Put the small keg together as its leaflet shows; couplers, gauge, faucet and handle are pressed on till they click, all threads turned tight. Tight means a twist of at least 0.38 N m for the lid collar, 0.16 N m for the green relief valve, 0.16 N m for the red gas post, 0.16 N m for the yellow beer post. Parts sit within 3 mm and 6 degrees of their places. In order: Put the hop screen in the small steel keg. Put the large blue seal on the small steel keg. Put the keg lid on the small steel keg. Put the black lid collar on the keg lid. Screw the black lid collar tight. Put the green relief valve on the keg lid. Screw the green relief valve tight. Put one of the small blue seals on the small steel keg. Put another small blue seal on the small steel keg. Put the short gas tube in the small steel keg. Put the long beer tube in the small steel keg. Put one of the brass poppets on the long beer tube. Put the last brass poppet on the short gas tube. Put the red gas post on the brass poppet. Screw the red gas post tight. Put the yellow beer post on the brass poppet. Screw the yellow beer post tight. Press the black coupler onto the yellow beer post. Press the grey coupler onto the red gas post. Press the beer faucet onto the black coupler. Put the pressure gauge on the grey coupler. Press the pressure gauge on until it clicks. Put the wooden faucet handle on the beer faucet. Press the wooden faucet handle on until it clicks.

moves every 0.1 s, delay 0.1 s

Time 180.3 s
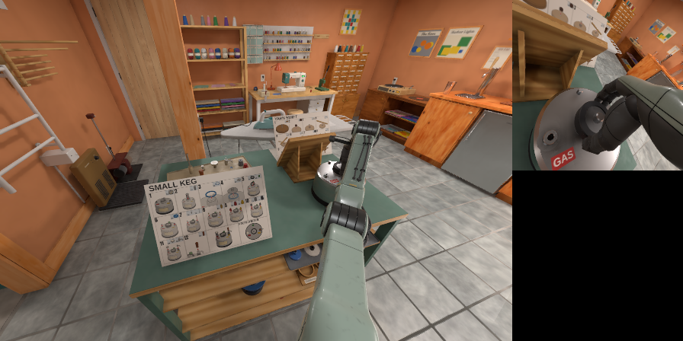C536 R604617422500600501549500587078t518505649i531601650m508602650r487552568e557595323 E557536

hold
hold
R500499499500504500500t504522499
R500499499500507500500
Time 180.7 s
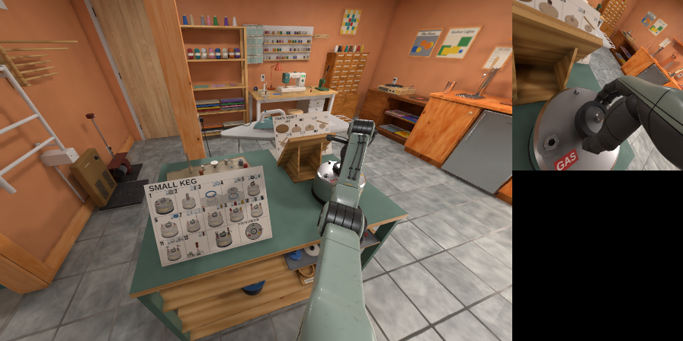C536 R604617421500600500555500584078t518505649i531601650m509602650r487552568e556595323 E557536

R500499500500505500500
hold
R500499499500501500500
hold
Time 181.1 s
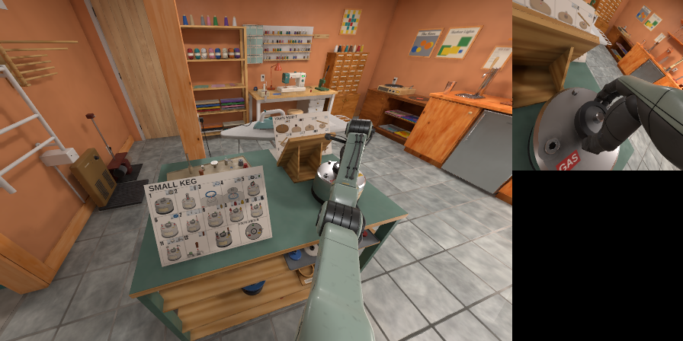C536 R604617422500600500560500580078t519505649i531601650m509602650r487552568e555595324 E557536

hold
R500499499500505500500
R500499499500508500500
Rt504523499m499487498
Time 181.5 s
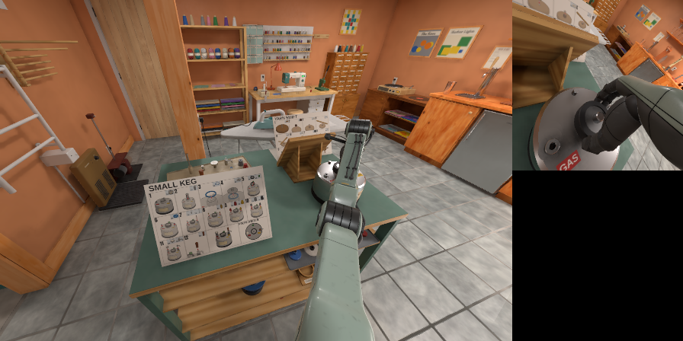C536 R604617421500600500562500578078t519505649i531601650m509602650r487552568e554596324 E557536

R499499500500502500500
hold
hold
R500499499500505500500
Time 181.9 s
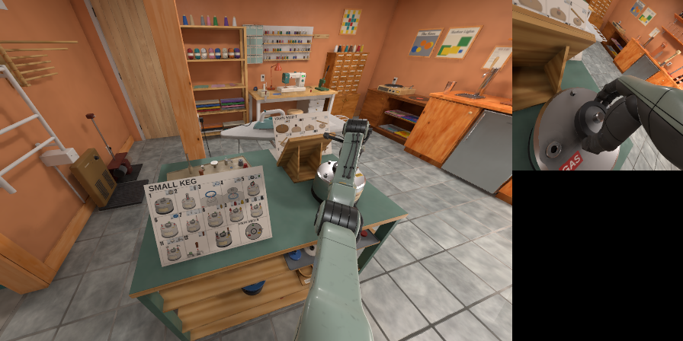C536 R604617422500600500565500576078t518505649i531601650m508602650r487552568e554595324 E557536

R500499499500508500500t506523499i498489499
R500499500500506500500
hold
hold
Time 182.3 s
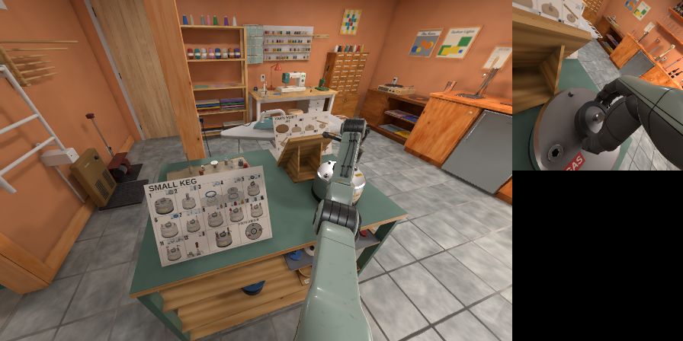C536 R604617422500600501570500571078t518505649i531601650m508602650r487552568e553595325 E557536

R499499499499506500500
R499499499499510500500
R499499499500508500500
hold
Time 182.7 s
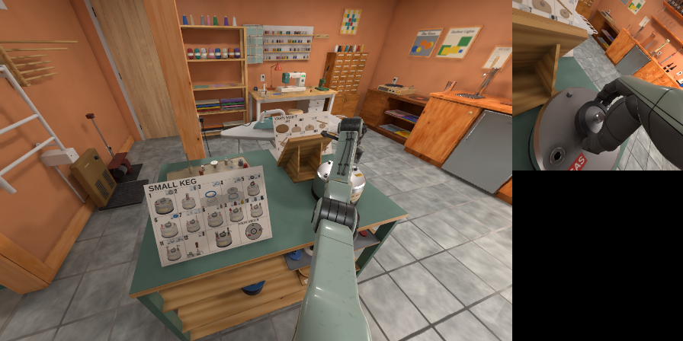C536 R604617421500600500575500566078t518505648i531601650m508602650r487552568e552594326 E557536

R500499499t508523500
hold
R500499499500502500500
R500499499500506500500
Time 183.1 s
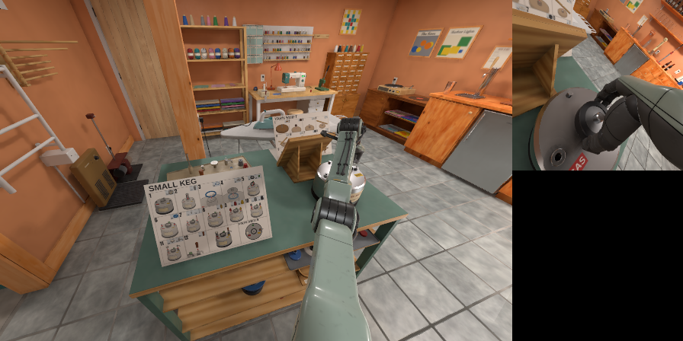C536 R604617422500600500576500565078t518505649i531601650m508602650r487552568e552594326 E557536

R500499499500510500500
R499499499500508500500
Rt509523499
R500499499500503500500
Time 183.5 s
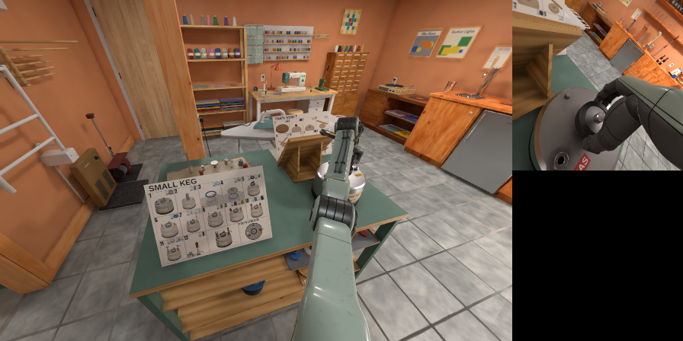C536 R604617421500600500581500559078t518505649i531601650m509603650r487552568e551593326 E557536

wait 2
Rt508517500i498492500m499490499
Rt503506501i499497500m500497500
Rt500499500i500501500m500501500
hold
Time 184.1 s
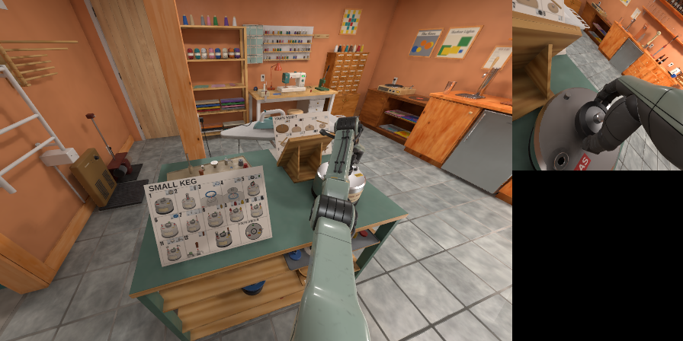C536 R604617422500600500581500558079t518505649i531601650m509603650r487552568e550592327 E557536

Ri500501500
Rt500499500m500501500
Rt500497500i500503500m500503500
Rt500494500i499508500m500507500r500498503
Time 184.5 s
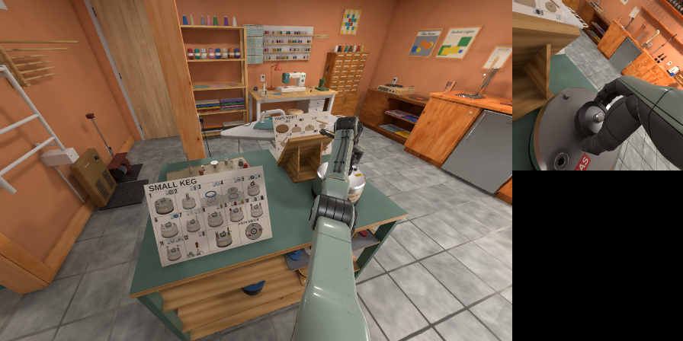C536 R604617422500600500582500557083t518503649i532604650m509605650r487552568e550592327 E557536

Rt501496500i499509500m499506500r500497507
Rt501500500i499505500m499503500r500497508
Rt501503500i500501500r500499507
Ri500499500r500499505
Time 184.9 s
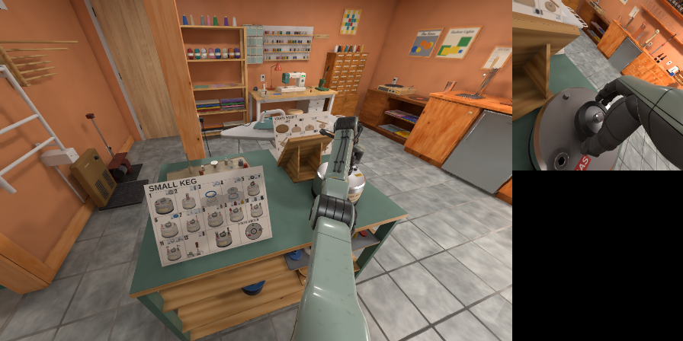C536 R604617422500600500582500557094t519499649i531612650m508611650r487549575e550592327 E557536

Rt501501500
hold
Rr500500501
R500500500500497500500
R500500500500485500500
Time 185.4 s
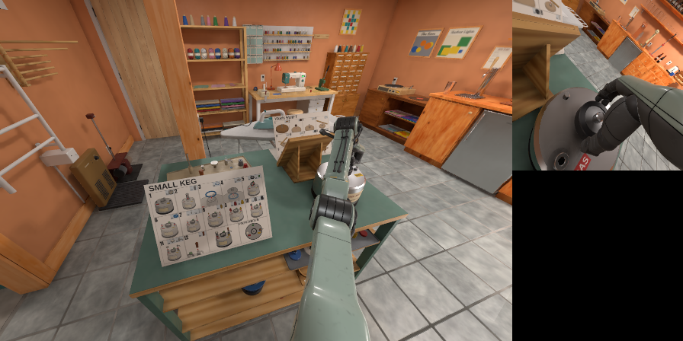C536 R604617422500600500582500557091t519501649i531611650m508611650r487548579e550592327 E557536

R500500499500472500500
R501500499500466500500
R503500500500467501500
R513500500500480501500
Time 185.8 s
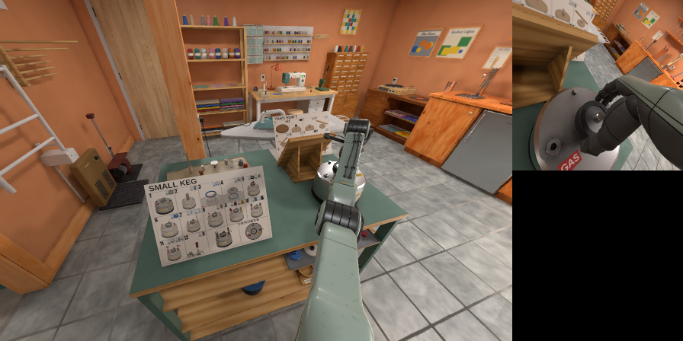C536 R604617422501600500557500582091t519501649i531611650m508611650r487548580e555595324 E557536

R519499501
R495499509501499500500
R469499515t499503500
R467500506
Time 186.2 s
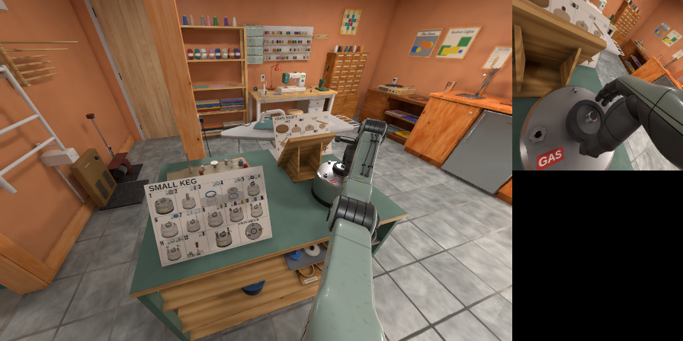C535 R606617423500600500541500591096t518497648i531611650m508611650r487548580e559590323 E557536

R484500490500500500500t503507501
R516501479t501502501
R539500479
R533500494t500499500
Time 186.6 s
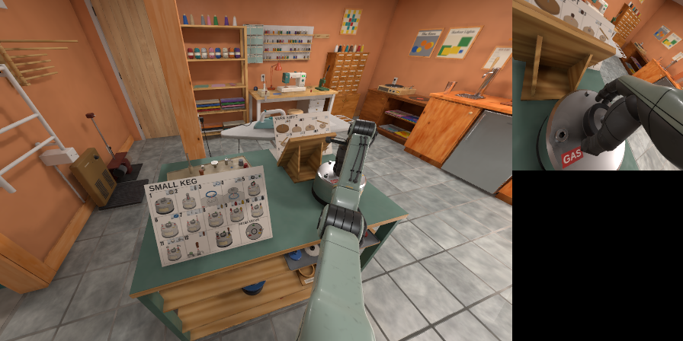C536 R601617420501600500541499591091t520502649i531611650m508613650r487548580e557597322 E557536

R512500512
R482499521
R464499520
R478499505
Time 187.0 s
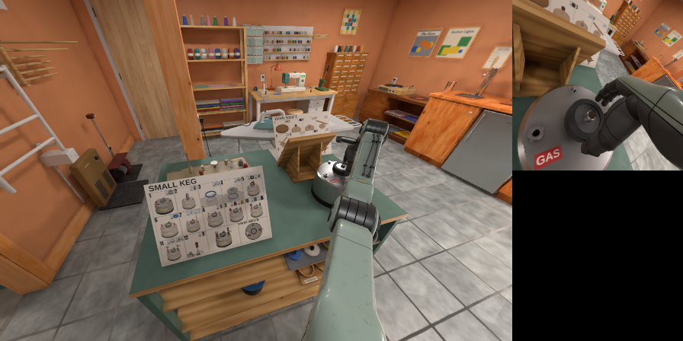C536 R607618423500600499541501591095t516497648i531611650m508611650r487548580e560589323 E557536

R503500490t504507501
R511501488
Rt500501500
hold
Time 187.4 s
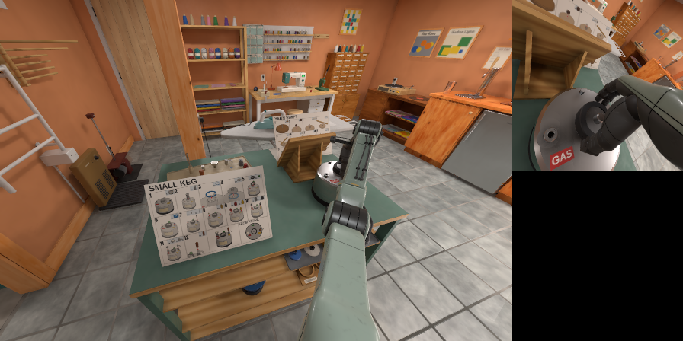C536 R604617421500600500541500591091t520502649i531611650m508611650r487548580e558594323 E557536

Rt499499500
hold
hold
R501500499
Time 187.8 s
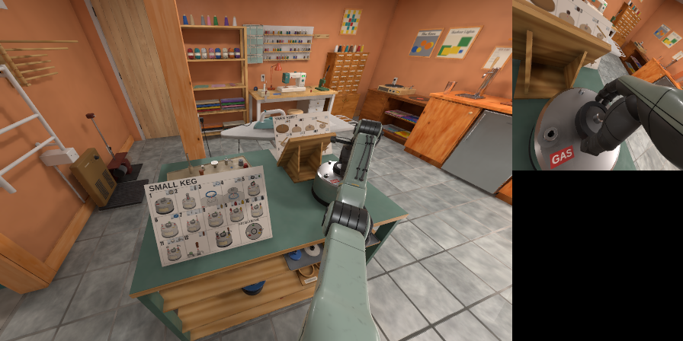C536 R604617421500600500541500591091t520501649i531611650m508611650r487548580e558594322 E557536

R501500500
hold
hold
hold
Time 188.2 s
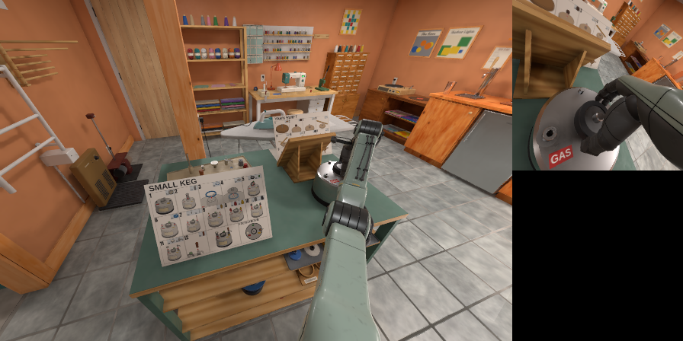C536 R604617421500600500541500591091t519501649i531611650m508611650r487548580e559594322 E557536

hold
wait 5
R499500500
hold
hold
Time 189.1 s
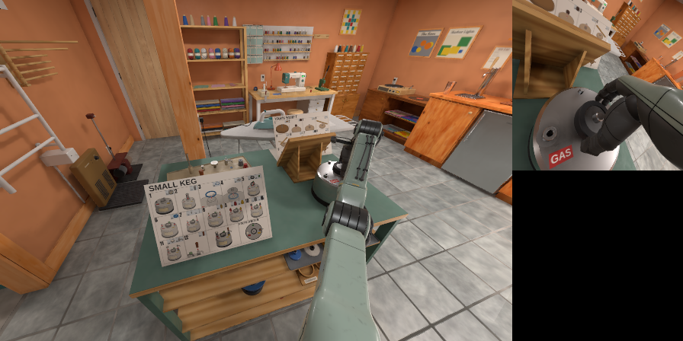C536 R604617422500600500541500591091t519501649i531611650m508611650r487548580e558594323 E557536

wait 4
R500499500500492500500
R500499499500485500500
R501499499500486500500
R501500499500491500500
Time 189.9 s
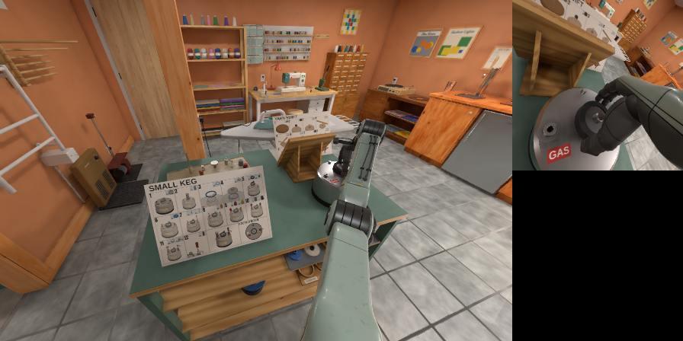C536 R604617421500600500530500595091t519501649i531611650m508611650r487548580e560593322 E557536

R500500500501495501500
hold
R500500500500500500500
hold
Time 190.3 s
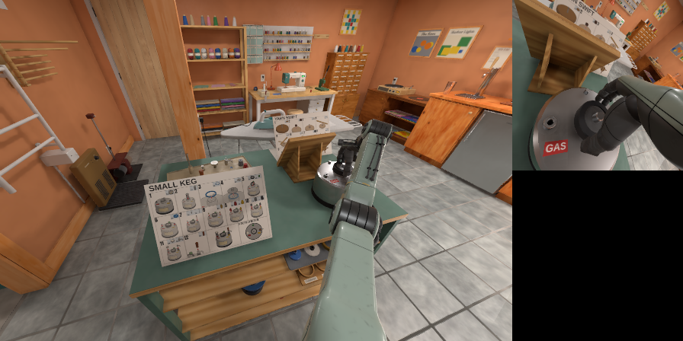C536 R604617421500600500521500598091t519501649i531611650m508611650r487548580e562591321 E557536

hold
Rt500502500i500498500m500498500
Rt500505500i500495500m500495500
Rt500505500i500495500m500495500
Rt500505500i500495500m500495500
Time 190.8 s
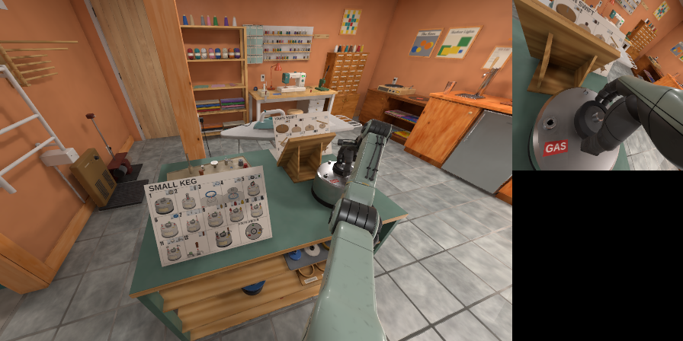C536 R604617421500600500521500598087t520503649i531609650m508609650r487548580e562591321 E557536

Rt500499500i500495500m500495500
Rt500499500i500495500m500495500
Rt500505500i500498500m500499499
Rt501516500i500496500m500496499r500501497
